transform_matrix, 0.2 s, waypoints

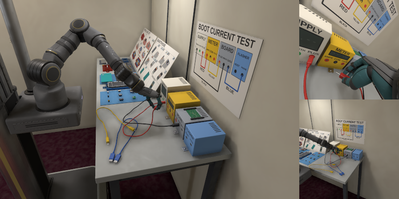R 524 -128 79, 24 2 -97, 77 -61 18, 7, tips 13 30 104, 20 48 106, 4 50 105. Base. Camera 307 -847 541, 22 84 -49, 97 -24 2
matrix: 0.586 0.773 0.242 0.524 0.794 -0.608 0.020 -0.128 0.163 0.180 -0.970 0.079; gripper: 0.007; thumb: 0.013 0.030 0.104; index: 0.020 0.048 0.106; middle: 0.004 0.050 0.105
base: 0.000 0.000 0.000

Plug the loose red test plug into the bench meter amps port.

matrix: 0.807 0.514 0.289 0.520 0.555 -0.828 -0.078 -0.116 0.199 0.224 -0.954 0.077; gripper: 0.000; thumb: 0.016 0.050 0.095; index: 0.017 0.036 0.101; middle: 0.004 0.044 0.103
